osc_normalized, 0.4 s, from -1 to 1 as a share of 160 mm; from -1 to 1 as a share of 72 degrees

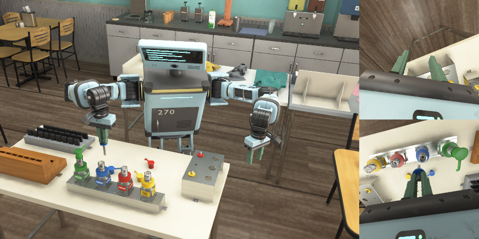R 520 -358 296, 0 0 -100, -39 -92 0, 11. L 605 290 212, 0 0 -100, 45 -89 0, 48. Base. Camera 1702 -206 1049, -86 13 -49, 13 99 3

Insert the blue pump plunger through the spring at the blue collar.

[0.016, -0.099, -0.275, 0.000, 0.000, 0.000, 0.88, 0.000, 0.000, 0.000, 0.000, 0.000, 0.000, 0.13, 0.000, 0.000, 0.000]
